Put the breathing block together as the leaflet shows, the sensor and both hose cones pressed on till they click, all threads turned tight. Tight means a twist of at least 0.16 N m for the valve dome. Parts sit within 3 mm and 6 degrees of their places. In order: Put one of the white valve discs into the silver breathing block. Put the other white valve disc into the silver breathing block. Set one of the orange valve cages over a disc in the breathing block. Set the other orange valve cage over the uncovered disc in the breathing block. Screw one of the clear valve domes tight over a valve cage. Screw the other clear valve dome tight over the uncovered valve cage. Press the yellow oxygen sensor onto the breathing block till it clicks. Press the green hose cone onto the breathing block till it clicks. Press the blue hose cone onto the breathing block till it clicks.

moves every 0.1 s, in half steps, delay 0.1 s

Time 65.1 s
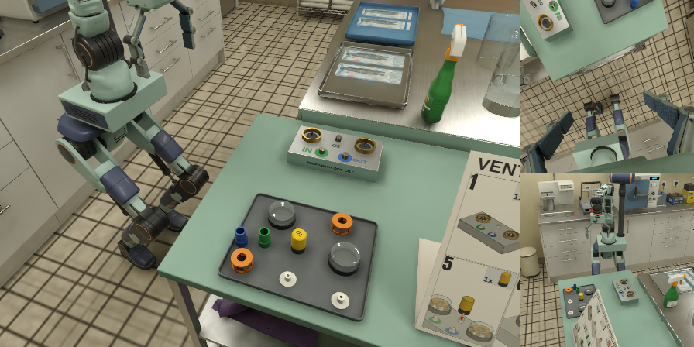C543 R447583426500600500452500412138e388519490

hold
B501499500
B505495501
B511490501
B516484502
B520480502
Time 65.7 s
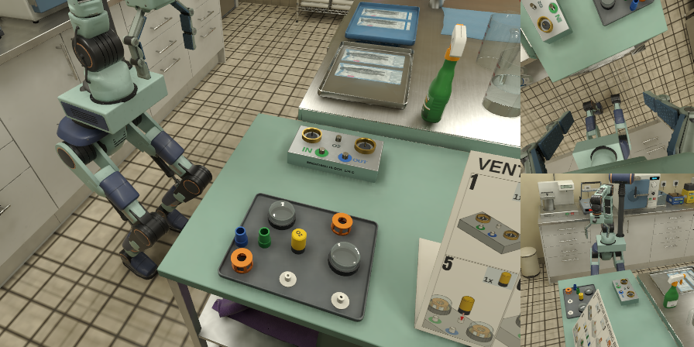C543 R448583423500600500452500412138e389519487

B525476503
B529472503
B532469504
B534466504
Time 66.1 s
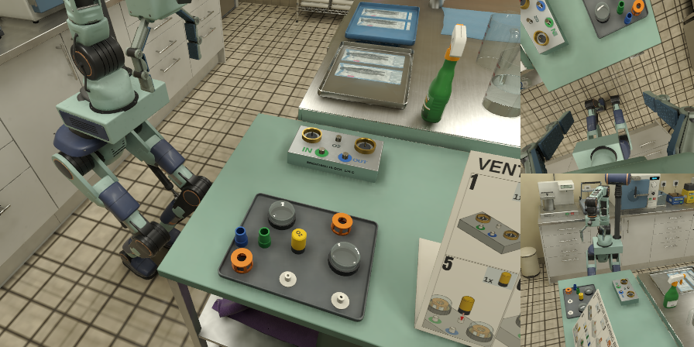C543 R453583410500600500453500412138e393519473

B536465504
B537464505
B538464505
B537464504
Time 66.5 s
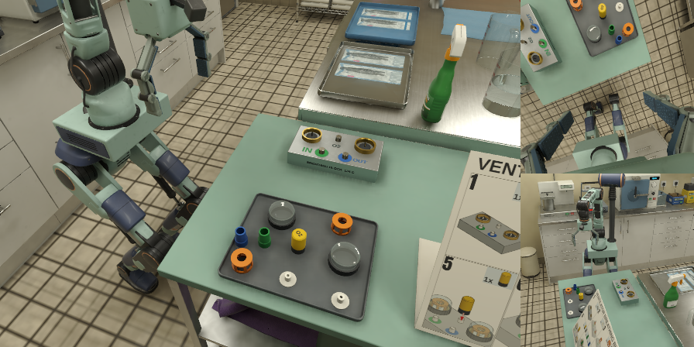C543 R460583390500600500454500411138e400519453

B536464504
B534467504
B532470504
B529473504
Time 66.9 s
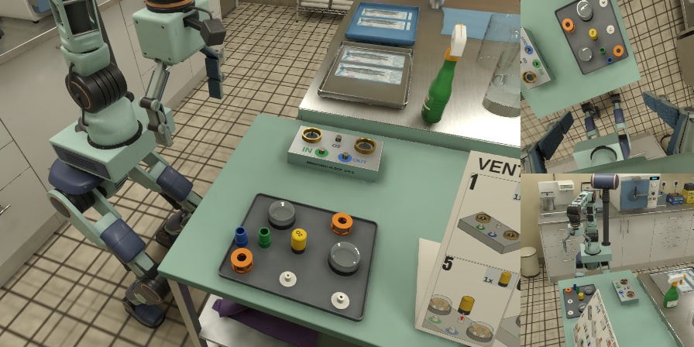C543 R468583370500600501455500411138e408519432

B524476503
B520480502
B516484502
B511489501
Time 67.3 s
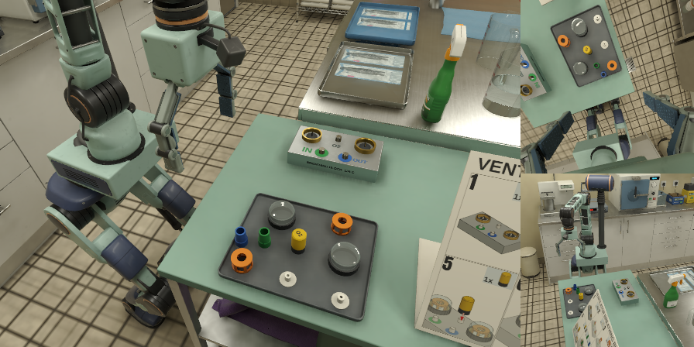C543 R474583356500600501456500410138e413519418

B506495501
hold
hold
hold
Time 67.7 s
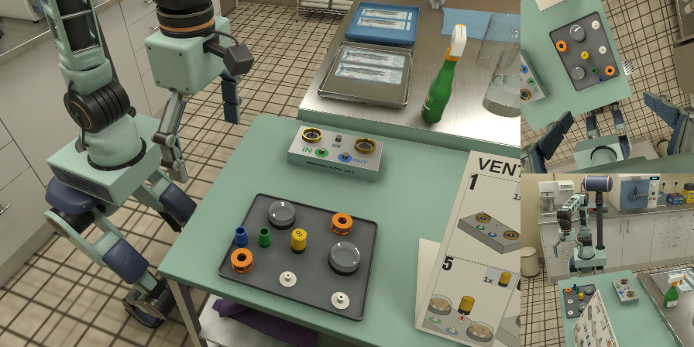C543 R476583352500600501456500410138e415519414

hold
hold
R507512495500492500460
R516524490500482500460
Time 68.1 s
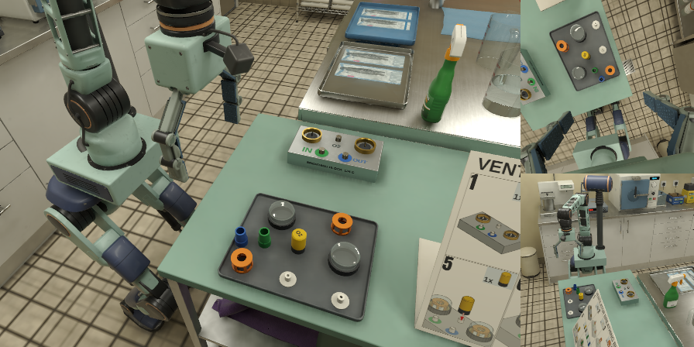C543 R476583352500600500457500410138e414519414

R528544483500470500460
R536560475500458500460
R548576470500444500460
R558588464498436499460
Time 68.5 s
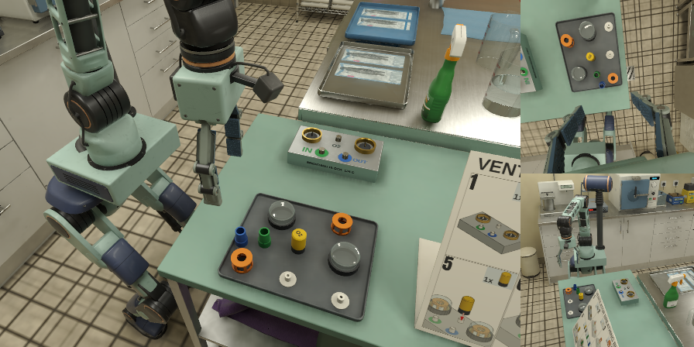C543 R483594348500600501482501402094e420520410

R559594462498434499460
R559596462498432499460
R559594462498432499467
R558594464498432499500
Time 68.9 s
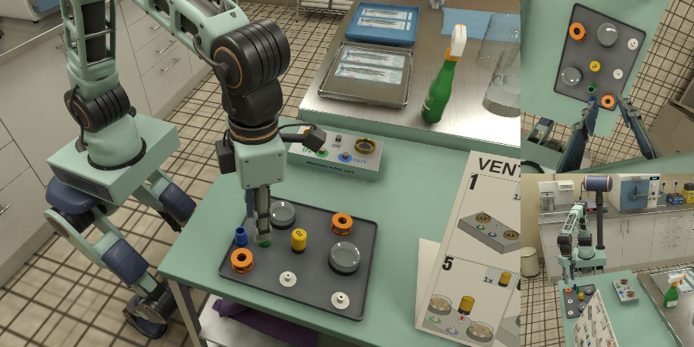C543 R496614340499600501532501405035e433526400

R550582466498440499500
R539566474499452497500
R526544484499468497500
R516528490499480497500
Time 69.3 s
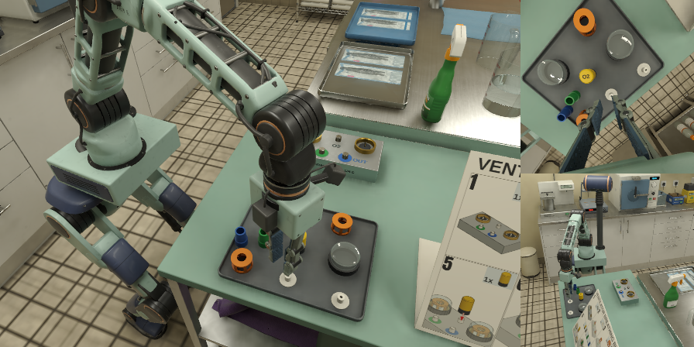C543 R505631333500600501568501426024e443535390

R506512496498490499500
R501504498
hold
hold
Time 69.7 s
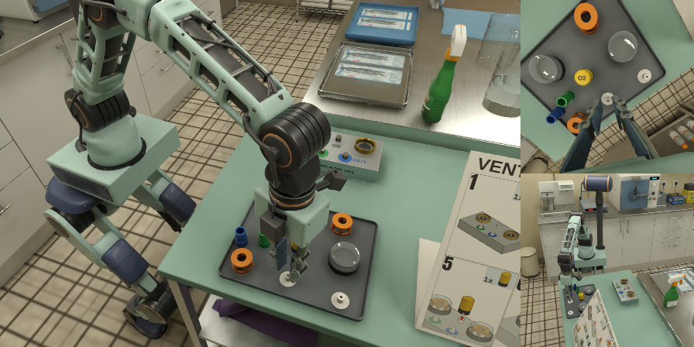C543 R507633332500600500572500431024e445537388

R501508498
R502518496
R501522498
R500518500
R500510500
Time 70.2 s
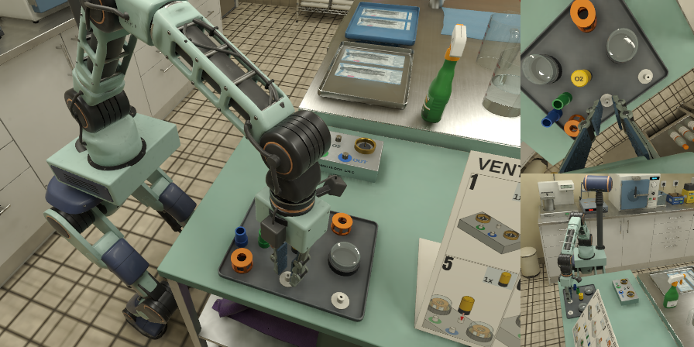C543 R507636332500600500572500431024e445538387

hold
hold
R500500500500500500486
hold
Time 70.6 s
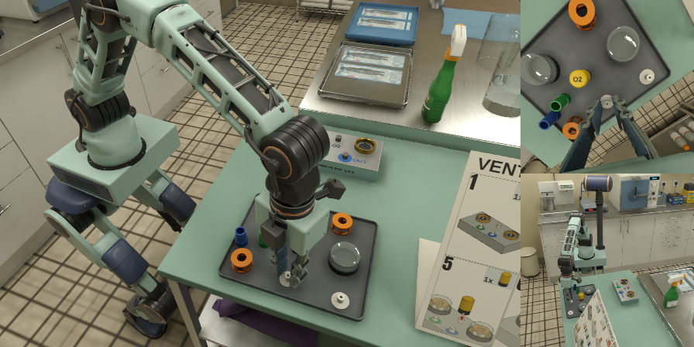C543 R507638332500600500572500431024e446538387

hold
hold
hold
hold
R500484500
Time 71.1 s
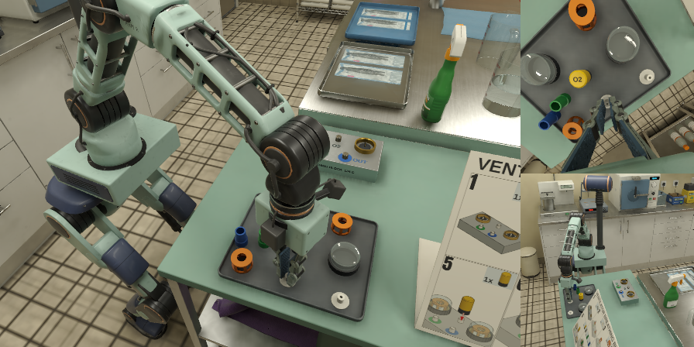C543 R507638332500600500572500431011e446538387

R502466501
R508444511
R516432528500498500500
R535430557
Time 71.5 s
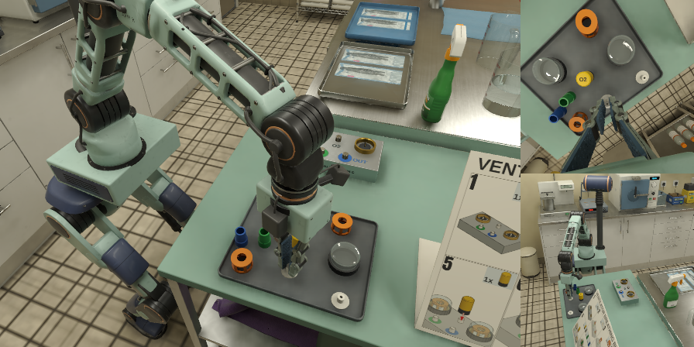C543 R508629333500600500572500431011e444537388

R552442585502498501500
R565460605502496501500
R566474607
R567482610500498500500
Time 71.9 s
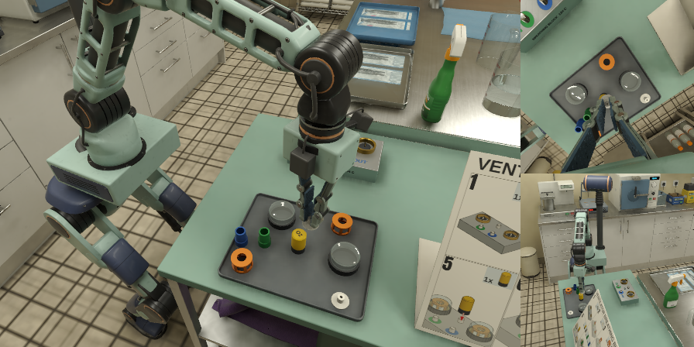C543 R520618352500600500574500433011e445534396

R567490610500496500500
R567496608
R566498607501498498500
R567502610503496499500
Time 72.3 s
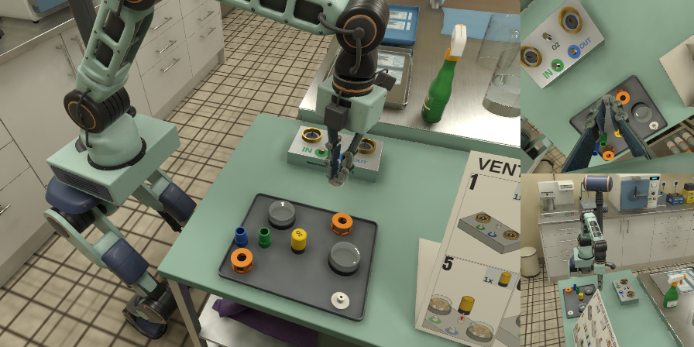C543 R534616376500600500575500434011e452535404

R566504607
R567508610500498500500
R565510609501496498500
R555514593
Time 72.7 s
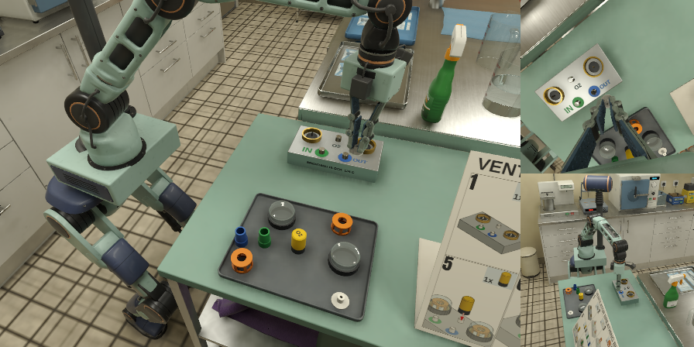C543 R549616400499600500577500436011e462542411

R543518572
R529518545
R516516526500498500500
R506510510
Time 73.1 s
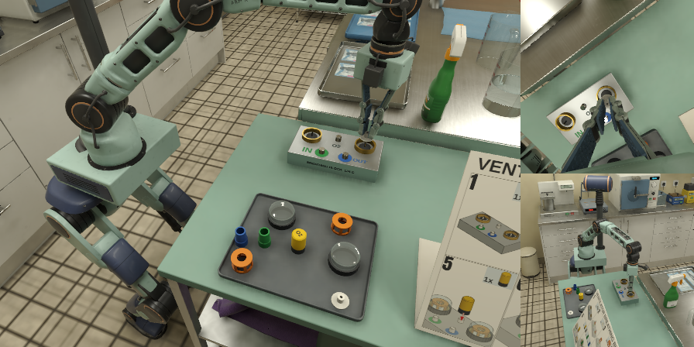C543 R558620413500600500578500437011e470549417

R503502504501500498500
R500500500
hold
hold
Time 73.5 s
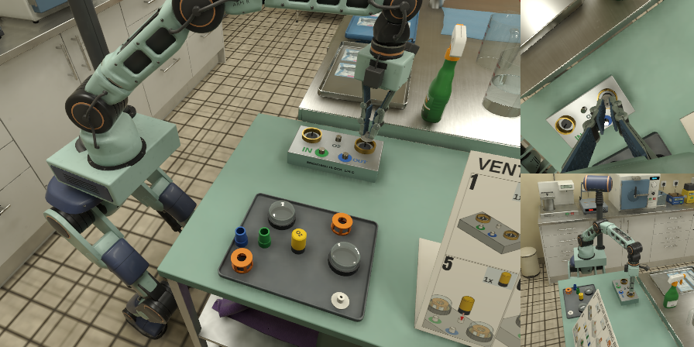C543 R558621414500600500578500437011e471550418

R499502497
R500508496
R499510497
R498512499
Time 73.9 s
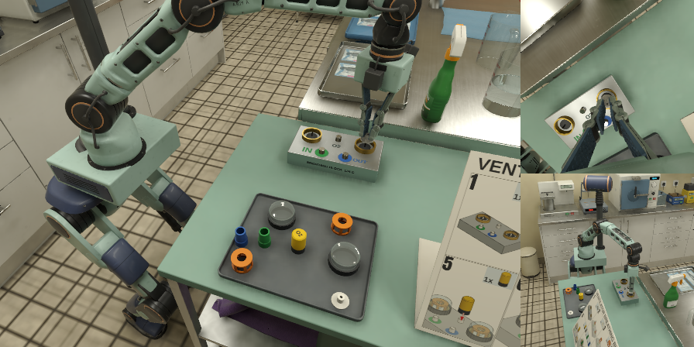C543 R558622414500600500578500437011e470550417

R500510500
R500512500
R500512500
R500510500
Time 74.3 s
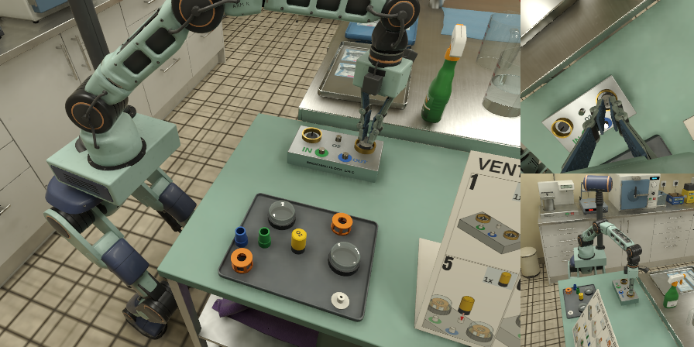C543 R558625414500600500578500437011e470550417

R500512500
R500512500
R500508500
hold
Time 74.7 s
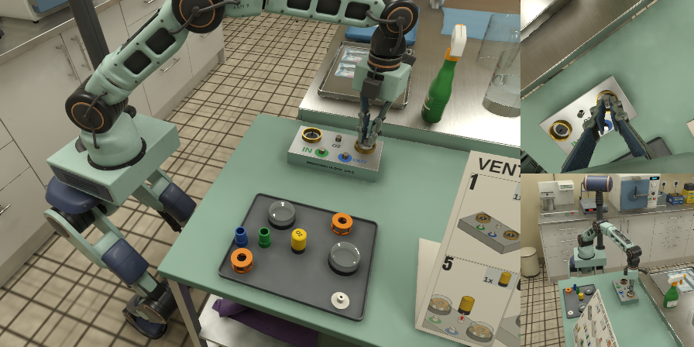C543 R558627414500600500578500437011e471550417

hold
R500500500500500500506
hold
hold
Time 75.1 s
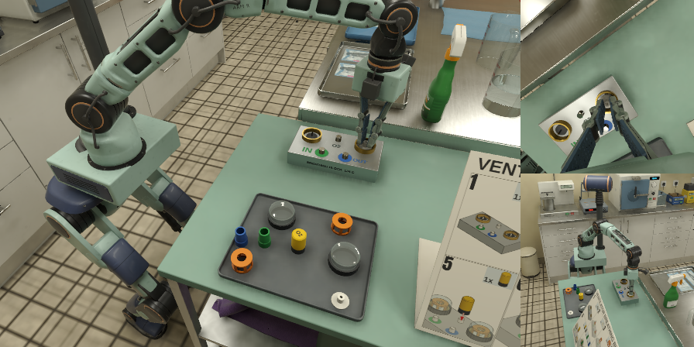C543 R558627414500600500578500437017e471550417

hold
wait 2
R499486497
R494474488500498500507
R481468466
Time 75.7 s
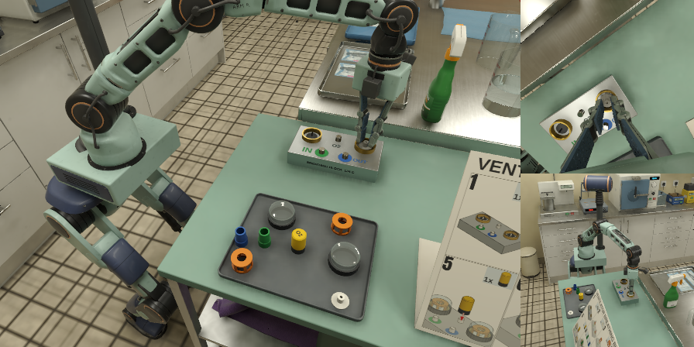C543 R558625413500600500578500437018e470550417

R466472441499496502500
R453478417499496502500
R448486401500494500500e458464468
R448494392500494500500
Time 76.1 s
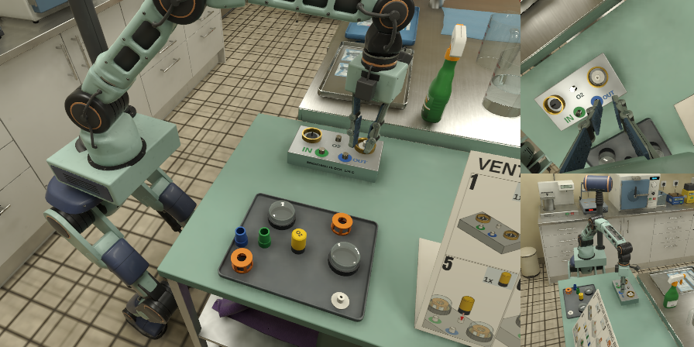C543 R549620399500600500580500440025e464544412

R449498389500494500500
R455502387499494502500
R458506386499494502500
R465512385499494502500
